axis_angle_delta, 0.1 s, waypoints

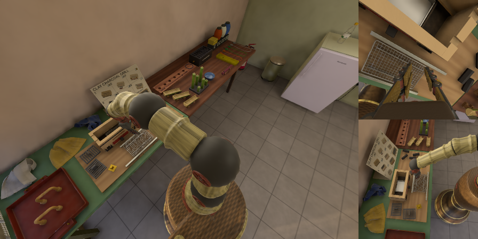R 618 30 89, 2 -23 -97, 69 -70 18, 35. Base. Camera 33 145 940, 43 -38 -82, -66 -76 0

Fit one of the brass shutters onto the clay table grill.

position: 0.4 -1.6 -0.1; rotation: -0.38 0.29 0.88 5.8
base: 0.0 0.0 0.0
